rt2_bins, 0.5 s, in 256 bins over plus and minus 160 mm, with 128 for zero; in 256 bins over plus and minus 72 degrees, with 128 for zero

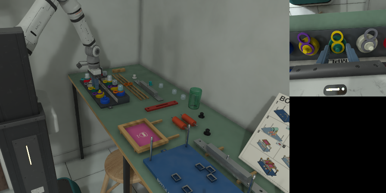R 270 -424 45, 0 -1 -100, 100 3 0, 43. Base. Camera -986 -26 631, 76 -46 -45, -50 -86 3

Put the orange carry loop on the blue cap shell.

0 129 115 169 128 129 128 144 128 128 128
